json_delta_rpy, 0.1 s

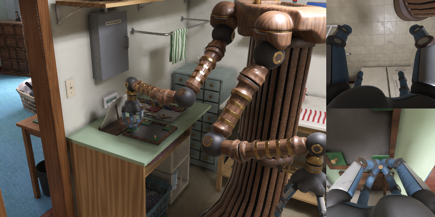R 592 -366 66, 0 0 -100, 100 5 0, 9, tips 0 -14 178, 14 0 178, 0 14 179, -15 0 178. L 80 623 136, 0 0 -100, 0 -100 0, 195, tips 0 110 179, 110 0 179, 0 -110 179, -110 0 179. Base. Camera 823 1430 959, -21 -89 -39, -97 23 1

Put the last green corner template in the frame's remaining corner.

{"right": {"position": {"x": 0.0, "y": 0.1, "z": -6.1}, "grip": 0.00}}
